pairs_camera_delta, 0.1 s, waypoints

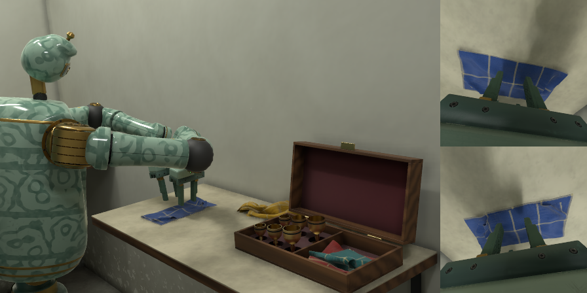R -109 175 1779, -2 94 33, -75 21 -63, 41. L -166 167 1842, 19 98 9, 76 -20 62, 41. Base. Camera 586, -8 -97 -21

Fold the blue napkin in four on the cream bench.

R: position x=-1 y=+17 z=+4 rotation rx=+0.0 ry=+0.1 rz=+0.1 | L: position x=+4 y=+17 z=+3 rotation rx=+0.1 ry=-0.2 rz=-0.1 | base forward=+0 left=+0 turn_left=+0.0
